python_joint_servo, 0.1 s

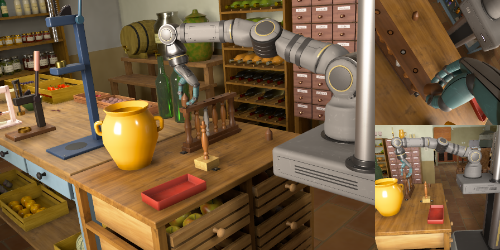R joints 3 66 55 36 -45 104 -167, 577 113 182, 38 9 -92, -89 -21 -39, 21, tips 11 24 104, 18 57 105, 4 57 105. Torso joints 558. Base. Camera -444 978 506, 73 -62 -30, -66 -74 -10
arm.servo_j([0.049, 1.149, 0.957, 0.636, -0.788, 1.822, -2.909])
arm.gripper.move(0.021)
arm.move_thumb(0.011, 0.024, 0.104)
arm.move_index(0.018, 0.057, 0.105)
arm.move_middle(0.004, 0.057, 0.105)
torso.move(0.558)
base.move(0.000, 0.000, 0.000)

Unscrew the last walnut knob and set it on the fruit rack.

arm.servo_j([0.045, 1.148, 0.955, 0.624, -0.786, 1.830, -2.905])
arm.gripper.move(0.005)
arm.move_thumb(0.011, 0.034, 0.101)
arm.move_index(0.017, 0.049, 0.103)
arm.move_middle(0.004, 0.051, 0.103)
